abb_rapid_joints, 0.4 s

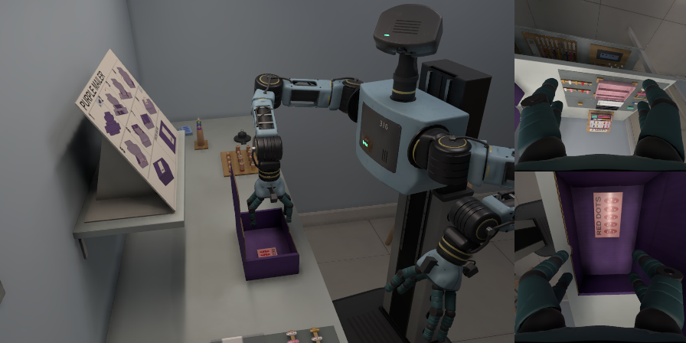R joints 98 22 -103 100 95 -79 87, 434 -25 876, 1 0 -100, 98 -17 1, 86, tips 19 -51 131, 19 51 131, -19 51 131, -19 -51 131. L joints 85 138 -86 140 92 -62 -87, 290 457 930, 44 0 -90, 0 100 0, 112, tips 18 66 131, 19 -66 131, -19 -66 131, -19 66 131. Torso joints 632. Base. Camera 765 978 1620, -25 -84 -49, -95 30 -4
T_ROB_R: MoveAbsJ [98.0,21.8,-102.7,99.7,95.3,-78.8,86.6], vmax, fine, tool0;
T_ROB_R: g_MoveTo 86.0;
T_ROB_R: Set_thumb [18.7,-51.0,131.0];
T_ROB_R: Set_index [18.6,51.2,131.4];
T_ROB_R: Set_middle [-18.6,50.7,131.5];
T_ROB_R: Set_ring [-18.6,-51.2,131.3];
T_ROB_L: MoveAbsJ [85.3,137.6,-85.5,140.3,91.8,-62.3,-86.9], vmax, fine, tool0;
T_ROB_L: g_MoveTo 111.7;
T_ROB_L: Set_thumb [18.4,65.9,130.9];
T_ROB_L: Set_index [18.6,-65.8,131.2];
T_ROB_L: Set_middle [-18.6,-65.7,131.0];
T_ROB_L: Set_ring [-18.6,66.1,131.1];
Set_torso [632.4];
Set_base [0.0,0.0,0.0];

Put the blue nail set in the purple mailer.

T_ROB_R: MoveAbsJ [104.0,50.0,-105.6,122.6,94.7,-81.2,84.0], vmax, fine, tool0;
T_ROB_R: g_MoveTo 86.7;
T_ROB_R: Set_thumb [18.7,-51.9,130.8];
T_ROB_R: Set_index [18.6,51.7,131.3];
T_ROB_R: Set_middle [-18.6,51.1,131.4];
T_ROB_R: Set_ring [-18.6,-51.9,131.0];
T_ROB_L: MoveAbsJ [85.4,137.5,-85.2,140.2,92.0,-62.6,-87.0], vmax, fine, tool0;
T_ROB_L: Set_index [18.6,-65.8,130.9];
T_ROB_L: Set_middle [-18.6,-65.7,131.1];
T_ROB_L: Set_ring [-18.6,65.7,130.7];
Set_torso [630.8];
Set_base [0.0,0.2,0.0];
